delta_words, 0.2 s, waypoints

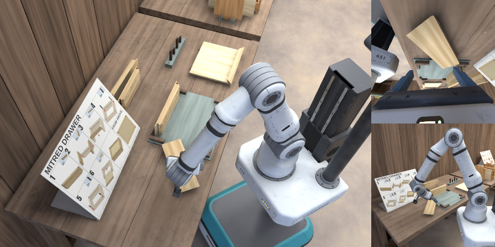R 37 1195 697, 12 77 63, -99 3 15, 102. Base. Camera 1303, 2 81 59, 100 -3 0

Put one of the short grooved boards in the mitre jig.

R right 3 down 24 near 17 tipaway 5 ccw 15 B500500500
